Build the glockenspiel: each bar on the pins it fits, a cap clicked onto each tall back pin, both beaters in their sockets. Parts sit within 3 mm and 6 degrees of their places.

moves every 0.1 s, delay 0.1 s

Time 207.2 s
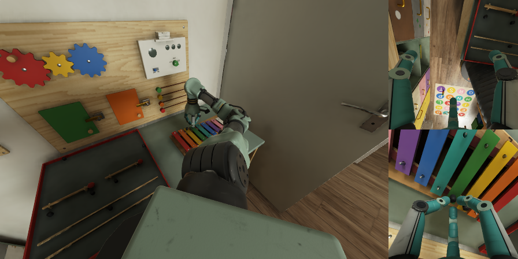C541 R494628409500600500418500442014t500485647i513508647m488507647e543587362 L356576238500600500526500597142t500582647i571459647m429459647e393522178 E425541

R501503499t500505500i495497500m505498500
R501507499t500505500i495497500m505497500
R500510498t500505500i495497500m505497500
R500512499t500505500i495497500m505497500
R501513498t500501499i498499499m502499499
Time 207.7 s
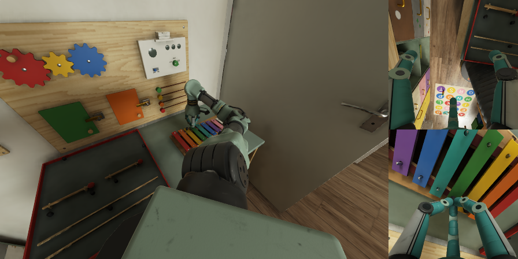C541 R494630410500600500418500442001t500491647i508504648m493504647e543588361 L356576238500600500526500597142t500582647i571459647m429459647e393522179 E425541

R502516498t500506497i492496495m507496495
R502516498
R502514499
R502508498
R502501498
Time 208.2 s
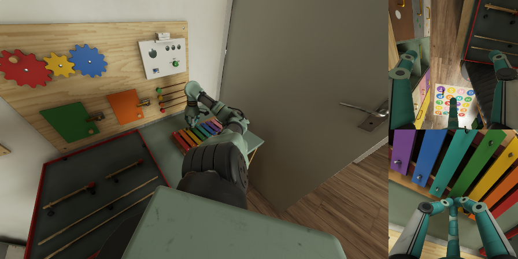C541 R494631411500600501419501442001t500492646i508505647m493505646e542589362 L356576239500600500526500597142t500582647i571459647m429459647e393522180 E425541

R502493498
R502487498e501492503
R501486498
Rt500504498
Rt500505498i492495496m508495496
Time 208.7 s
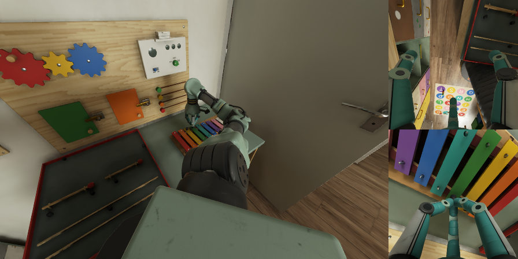C541 R494628409500600500418500442000t500493646i507504646m494504646e543587362 L356576238500600500526500597142t500582647i571459647m429459647e393522178 E425541

Rt500506497i491495495m509494495
Rt500507496i490494494m510494494
Rt500508496i489493493m511493493
Rt500508495i488493492m512493492
R498492496t500505496i491495494m509495494
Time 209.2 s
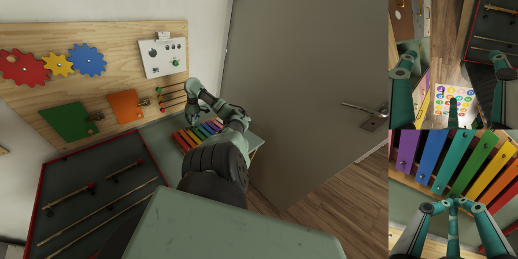C541 R494627409500600500418500442000t500493646i506503646m494504646e543586362 L356576238500600500526500597142t500582647i571459647m429459647e393522178 E425541

R494483492499499502500t500497499i500500498m499500498
R482481480497497504500t500488500i509506500m490506500
R468486467495495507500t500487501i511507501m488507501
R457494456493494509500t500490501m490506501
R452497451492493511500t500496501m495503501
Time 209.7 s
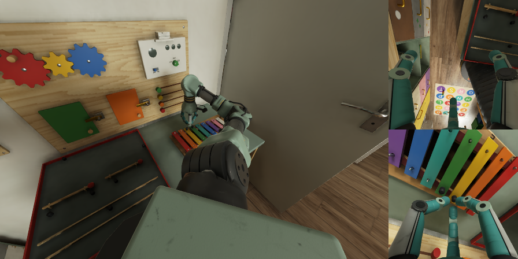C541 R485623401494600496421493439021t500481646i515509646m484509646e543583363 L356576238500600500526500597142t500582647i571459647m429459647e393522178 E425541

R450499449492493511500e489507502
R450498449492493512500e486509503
R450498449492493512500e484510503
R450498450491493512500e482509504
R450498450491493512500e480510504
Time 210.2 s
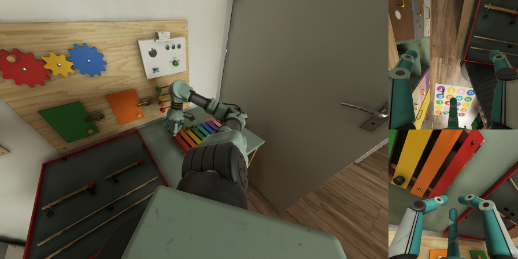C541 R464623380480597483430474433024t500480647i517510647m483510646e539586364 L356576238500600500526500597142t500582647i571459647m429459647e394522179 E425541

R450499450491493513500e477512503
R450499450492492512500e475513503
R450499450493492511500e470512504
R453498453497493506500e465504508
R457498458502494500500e460494512
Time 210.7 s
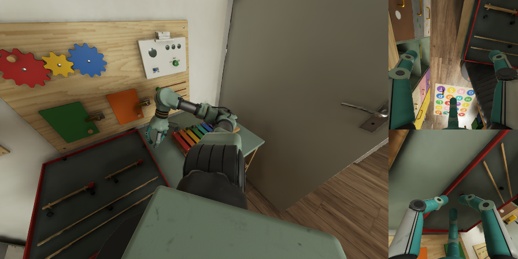C541 R443623359469590471442457430024t500480647i517510647m483510646e528590366 L356576238500600500526500597142t500582647i571459647m429459647e394522179 E425541

R462498462506495496500e454488513
R465498465509496493500e446495509
R465498465509496492500e438503503
R463498463510496491500e429508498
R459498460511495490500e418506492
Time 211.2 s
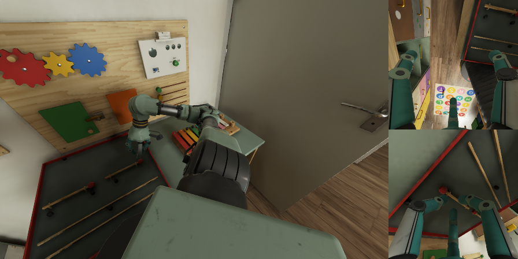C541 R428623345479595478444470423024t500480647i517510647m483510646e506588369 L356576238500600500526500597142t500582647i571459647m429459647e394522179 E425541

R455498455513495489500e410503486
R454498455515494487500
R456500457516493487500
R464509465513494489500
R473521472
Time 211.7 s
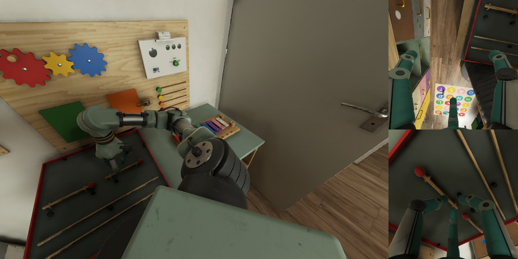C541 R411624328498600497448496415024t500480647i517510647m483510646e472586362 L356576238500600500526500597142t500582647i571459647m429459647e394522179 E425541

R484525483504499497500
R493521491
R498512497
R500506498500500501500
hold
